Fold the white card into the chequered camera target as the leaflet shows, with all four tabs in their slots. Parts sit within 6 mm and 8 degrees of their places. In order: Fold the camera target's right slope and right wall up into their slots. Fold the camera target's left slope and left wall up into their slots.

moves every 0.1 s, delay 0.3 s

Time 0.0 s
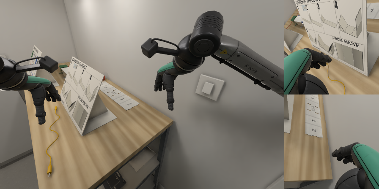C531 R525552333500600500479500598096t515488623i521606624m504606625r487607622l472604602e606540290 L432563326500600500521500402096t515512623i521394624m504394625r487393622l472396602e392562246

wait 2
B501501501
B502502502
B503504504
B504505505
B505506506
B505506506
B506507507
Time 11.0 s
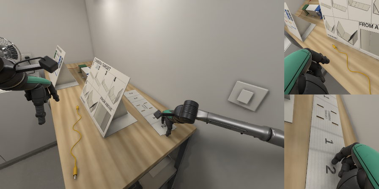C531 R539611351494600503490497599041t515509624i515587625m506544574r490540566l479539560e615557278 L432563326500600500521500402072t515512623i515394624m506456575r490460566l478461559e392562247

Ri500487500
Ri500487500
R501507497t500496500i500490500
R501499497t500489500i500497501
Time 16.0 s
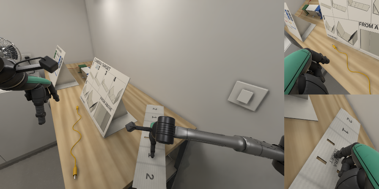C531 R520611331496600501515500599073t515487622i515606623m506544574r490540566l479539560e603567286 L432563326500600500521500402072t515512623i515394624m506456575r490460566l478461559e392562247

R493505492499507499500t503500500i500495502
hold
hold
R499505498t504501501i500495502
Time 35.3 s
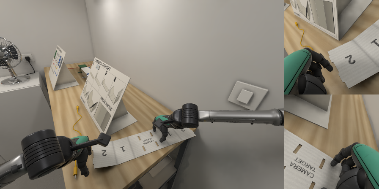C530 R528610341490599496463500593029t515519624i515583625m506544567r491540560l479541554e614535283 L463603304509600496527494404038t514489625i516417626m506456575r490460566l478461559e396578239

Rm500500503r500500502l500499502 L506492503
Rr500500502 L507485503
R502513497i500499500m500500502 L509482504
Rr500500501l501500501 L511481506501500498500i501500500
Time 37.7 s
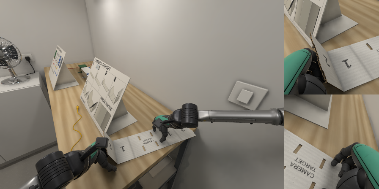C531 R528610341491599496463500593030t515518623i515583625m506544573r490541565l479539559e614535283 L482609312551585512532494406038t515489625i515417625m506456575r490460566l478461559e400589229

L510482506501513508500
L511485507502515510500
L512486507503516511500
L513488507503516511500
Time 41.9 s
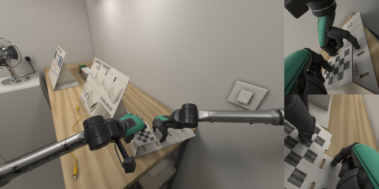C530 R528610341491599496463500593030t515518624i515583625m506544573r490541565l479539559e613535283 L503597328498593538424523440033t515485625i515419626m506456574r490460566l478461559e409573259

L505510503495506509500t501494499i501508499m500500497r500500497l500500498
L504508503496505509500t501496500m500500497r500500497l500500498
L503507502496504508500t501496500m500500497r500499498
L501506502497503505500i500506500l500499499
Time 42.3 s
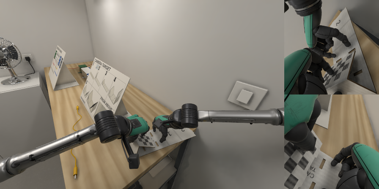C530 R528610341491599496463500593030t515518624i515583625m506544573r490541565l479539559e613535284 L504600329489594532418510444020t515476624i515427625m506456570r490460561l479460555e413571264

L499505501t501496500r499498500
L497504500
L495505499
L494505499
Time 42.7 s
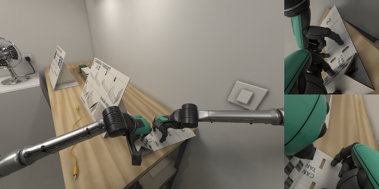C530 R528610341491599496463500593030t515518624i515583625m506544573r490541565l479539559e613535284 L505602329482594529414500448018t515475624i515428625m506456566r490459559l479460554e416569268

L493505499i501507499m500500501
L494505499
L494506500
L494506500
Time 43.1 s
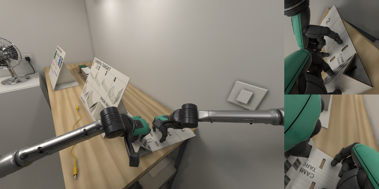C530 R528610341491599496463500593030t515518624i515583625m506544573r490541565l479539559e613535284 L504602328483594530414501449016t515473624i514428625m506456566r490458559l478459554e415569267

L494506499
L495506499
L496505500t500498499
hold
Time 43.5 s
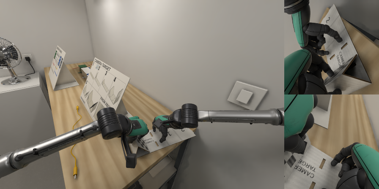C530 R528610341491599496463500593030t515518624i515583625m506544573r490541565l479539559e613535284 L502602328483594530414501449014t515472624i514430625m506456567r490458559l478459554e413569266

Li501503500
hold
hold
L500503502
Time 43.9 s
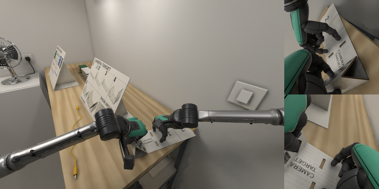C530 R528610341491599496463500593030t515518624i515583625m506544573r490541565l479539559e613535284 L501603327483594530414500449014t515472623i515431625m506456567r490458559l478459554e412569265

L502503502
L503503503m500500499
L504503503r500500499
Lt502493499i501505499m500499498l500500499
Li501504499r500499498l500499499
Ll500499499
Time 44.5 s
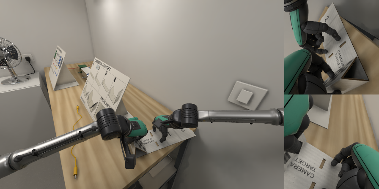C530 R528610341491599496463500593030t515518624i515583625m506544573r490541565l479539559e613535284 L501603328482594529414500448015t514474623i515432625m506456566r490458559l478459554e413569266

Lt502493499i500503500m500500499
hold
L502502502
L503502503i501502499
L504502503t502493499
L505502503
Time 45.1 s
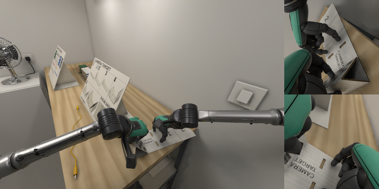C530 R528610341491599496463500593030t515518624i515583625m506544573r490541565l479539559e614535284 L502603328482594529414500448016t514475624i515433625m506456564r490457557l478458552e414569266

L504502503
hold
hold
L499502501t503489498i500505500
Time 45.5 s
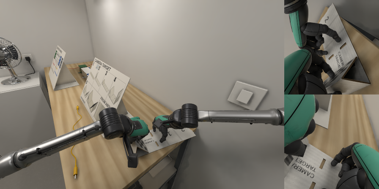C530 R528610341491599496463500593030t515518624i515583625m506544573r490541565l479539559e614535284 L503603328482594529414500448017t514476624i516432624m506456564r490457557l478458552e415569267

L496502500t503486497i500507499r500500499l501500499e494498497
L494503499m500499499e493498497
L494503499i501510498l500500499
L495502499r500499499
L495502500t503491498
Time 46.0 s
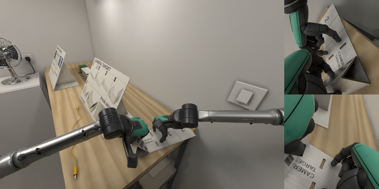C530 R528610341491599496463500593030t515518624i515583625m506544573r490541565l479539559e613535284 L502603328482594529414500449016t515474624i515431625m506456564r490458557l478458552e414569266

L495502500t503491498i502509498
L495502500t502493499i502510498
hold
Lt501496499
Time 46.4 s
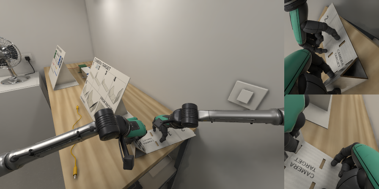C531 R528610341491599496463500593030t515518624i515583625m506544573r490541565l479539559e613535283 L500603327483594530414500449011t515470623i515432625m506455563r490457556l478458551e412568265

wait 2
R503501498t500493501i500499501 Li501513497
R503490498t500491501i500501501r500500501 Lt501500500i500510498m500501502r500501502l501501501
R503487499t500492500i500502500m500500501l500500501 Li501509498m500501503r500501503l501501503
R503489499499499499500t500495500i500504500 L497502499t502496499m500501504r500501503
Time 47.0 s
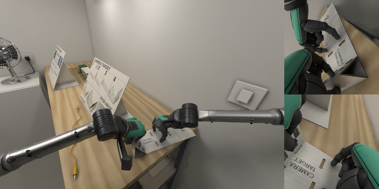C531 R528610341490599496463500593030t515518624i515583625m506544573r490541565l479539559e613535283 L500603327483594530414501449011t515468623i515430626m506455563r490457556l478458551e411568264

R507494497499498499500 L490502496t502493499
R509495497499497499500t500503500i500497500 L482502493t501492498i501508498m500500501
R511497496499497499500t500507500i500494500 L472502489t501491498i501511498r500500499
R511499496499498498500t500502500i500499500 L465502486t501491498i502513497m500500499l500500499
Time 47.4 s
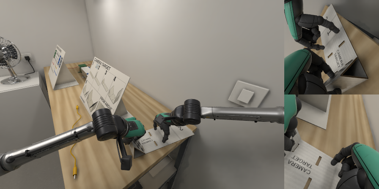C531 R529606340492599494463502593041t515508624i515586625m506544574r490541566l478539560e615534281 L499603326483594529414500449012t516471624i515433625m506456566r490458559l478459554e411568264

R511500495498498498500t500502500i500497500 L460502485t501490498i502514497m500500498
R511500495498498499500t500499500i499500500 L460502484t501489497i503515496m500499498r500500499
R512500496499497499500 L460502484t501488496i503516495r500499498l500499499
R512501496499497499500i500501500 L461502484
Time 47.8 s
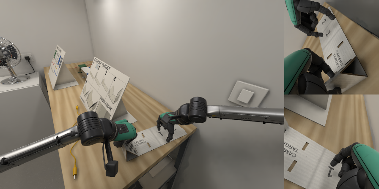C531 R533605338493600493460504591036t515512624i515583625m506544574r490541566l478539560e618535277 L490603323483594530414500449010t516469624i515432625m506456566r490458559l478459554e402567257

R510502496499498498500 L462502486t501487496i502516495m500500499l500499498e477486467
R509503497499499498500 L466502487
R506504498499498499500 L472502489
R504504498 L480502492
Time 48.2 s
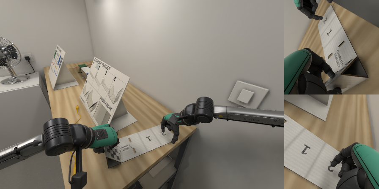C531 R538605336495599491456506590037t515511624i515582625m506544574r490541566l478539560e621536273 L474603316483594530414501449010t516470624i516434625m506455565r490457557l478459552e391564244

R502503499 L488501496
R501501500
hold
hold
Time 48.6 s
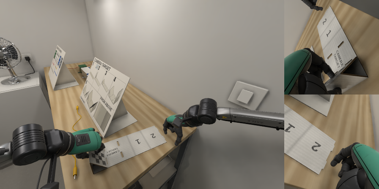C531 R541607335497599490455508589037t515511624i515583625m506544574r490541566l478539560e622537272 L463603312483594530414501448010t516470624i515434625m506455564r490457557l478458551e385560234

hold
L499503500t500484495i503517495m500499499r499500499
L499505500i503518495
L499506500t500483495m500500499
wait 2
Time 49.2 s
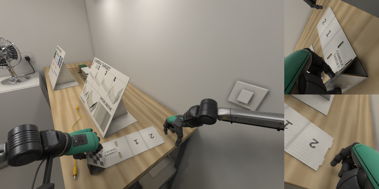C531 R541607335497599490455508589037t515511624i515583625m506544574r490541566l478539560e622537272 L462603312483594530414500449011t516470624i515434625m506455563r490457556l478458551e384560233

R499501502 L499507500
R497501503500499500500 L499508500
R496501504500498500500
R496501505
R496502505501498500500 L498508500
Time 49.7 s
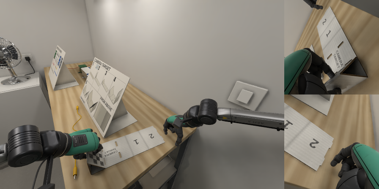C531 R541607336497599490454508589037t515511624i515583625m506544574r490541566l478539560e621537272 L462603312483594530414501448011t515470624i515434625m506455562r489457556l478458551e384560233

R496502505
R496502505500498500500
R496501505500498500500
R495501505
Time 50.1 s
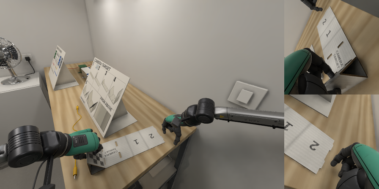C531 R540607337497599490452507588037t515511624i515583625m506544574r490541566l478539560e620536274 L462603312483594530414501448011t515470624i515434625m506455562r489457556l478458551e384560233

R495501505501498500500
R496502505
R496502505500498500500
R497503504
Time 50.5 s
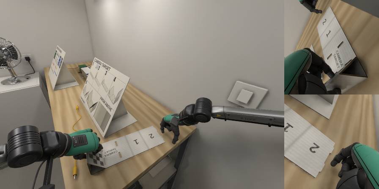C531 R538608339498600490450507586037t515511624i515583625m506544574r490541566l478539560e619536276 L462603312483594530414501448011t515470624i515434625m506455562r489457556l478458551e384560233

R498504502
R499506501
R499506501e500497501
R500506501
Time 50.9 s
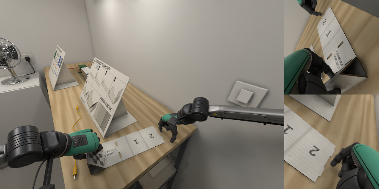C531 R537608340498600491448507585037t515511624i515583625m506544574r490541566l478539560e618536278 L462603312483594530414501448011t515470624i515434625m506455562r489457556l478458551e384560233

R499500501
R500500501
hold
hold
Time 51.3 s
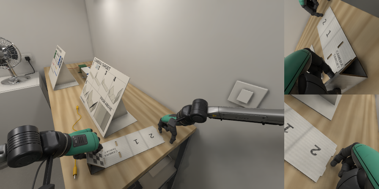C531 R536610340497600491448506585037t515511624i515582625m506544574r490541566l478539560e617535278 L462603312483594530414501448010t515470624i515434625m506455562r489457556l478458551e384560233

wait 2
R499500500
R496500499
R494500498
R492501497
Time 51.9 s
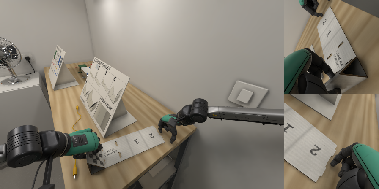C531 R536610340498600491448507585037t515511624i515583625m506544574r490541566l478539560e617535278 L462603312483594530414501448010t515470624i515434625m506455562r489457556l478458551e384560233

R493501497
hold
hold
hold
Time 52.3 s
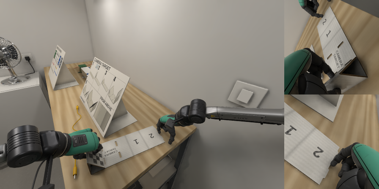C531 R534610339498600491448506585037t515511624i514583625m506544574r490541566l478539560e617535279 L462603312483594530414501448010t515470624i515434625m506455562r489457556l478458551e384560233

R498499500500499500500i502500500
R498497500
R497494500i503500500
R497491500
R496488499
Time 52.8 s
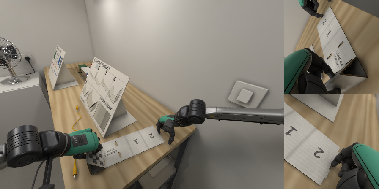C531 R534610339498600491448506585037t515511624i514583625m506544574r490541566l478539560e616535279 L462603312483594530414501448011t515470624i515434625m506455562r489457556l478458551e384560232

R496487498
R494486498i503501501
R492485497
R490483496
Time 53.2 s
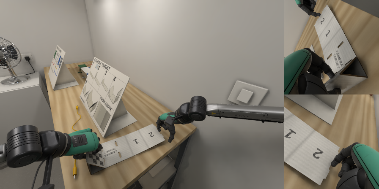C531 R534606339498600492449506586037t515511624i514582625m506544574r490541566l478539560e617534279 L462603312483594530414501448011t515470624i515434625m506455562r489457556l478458551e384560232

R487483495
R485484493i504501500
R484486493
R488492494i505501500
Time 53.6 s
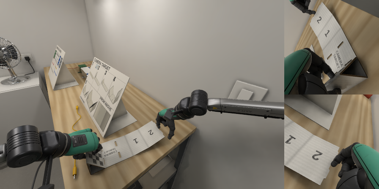C531 R532599338498600492449506586037t515511624i514583626m506544574r490541566l478539560e617533278 L462603312483594530414501448011t515471624i515435625m506455562r489457556l478458551e384560232

R493498497
hold
Ri502500501
L500508500
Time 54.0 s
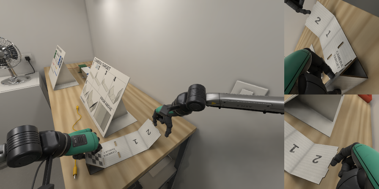C531 R528594336498600492449506586037t515511624i516583625m506544574r490541566l478539560e616531280 L462603312483594530414501448011t515471624i515435625m506455562r489457556l478458551e384560232

R503502502
R511502506i501500500
R518509510i499500500
R520520511i498500500
R515530508i498500500
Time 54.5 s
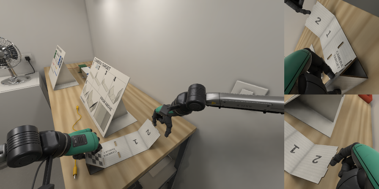C531 R528594336498600492448506585037t515511624i517583626m506544574r490541566l478539560e616531279 L462603312483594530414501448011t515471624i515435625m506455562r489457556l478458551e384560233

R506534504
R499528500
R494517498
R494503498
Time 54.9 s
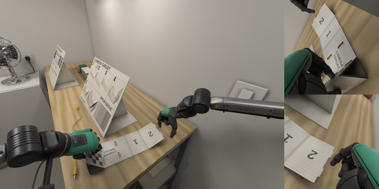C531 R535601340498600491448506585037t515511624i516583626m506544574r490541566l478539560e618534277 L462603312483594530414501448011t515471624i515435625m506455562r489457556l478458551e384560233

R494493498
R494485498e498493501
R492482497i500499499
R489481496499500502500
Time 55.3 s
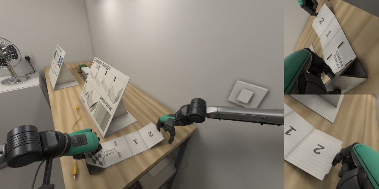C531 R534609339498600491448506585037t515511624i515583626m506544574r490541566l478539560e617536279 L462603312483594530414501448011t515471624i515435625m506455562r489457556l478458551e384560233

R488483495497501505500
R486484495494502509500
R485486494492502512500i501501500
R483489493491502514500 L500509500
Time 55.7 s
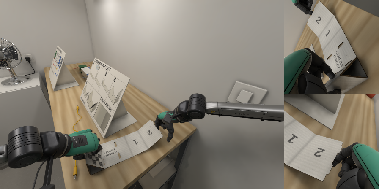C530 R531603338497600491448506585037t515511624i514582625m506544574r490541566l478539560e617534279 L462604312482594530414501448011t515471624i515435625m506455562r489457556l478458551e384560233

R481493492491502515500i501501501
R480499492491503515500 L500508500
R480505492491503515500
R484513493492502513500i501500500
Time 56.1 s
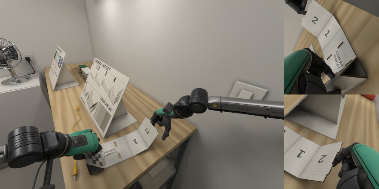C530 R525596335481597482450506586037t515511624i514582625m506544574r490541566l478539560e617534278 L462604312482594530414501448011t515471624i515435625m506455562r489457556l478458551e384560233

R489520495494501510500
R497525499497501506500
R505527503e500505501
R509525505e498503502
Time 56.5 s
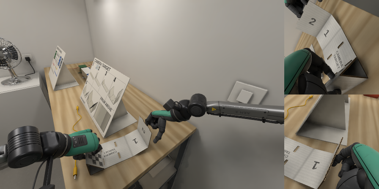C530 R516597331462588473452506587037t515511624i515583626m506544574r490541566l478539560e617536279 L462604312483594530414501448011t515471624i515435625m506455562r489457556l478458551e384560233

R508521505
R503514502
R498508499
R495498499
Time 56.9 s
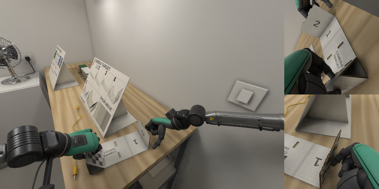C531 R517606331457585471453506588037t515511624i515583625m506544574r490541566l478539560e617538279 L462603312483594530414501448011t515471624i515435625m506455562r489457556l478458551e384560233

R496490499
R495484499500498499500
R494481498502496498500i501499500
R491481498504494496500
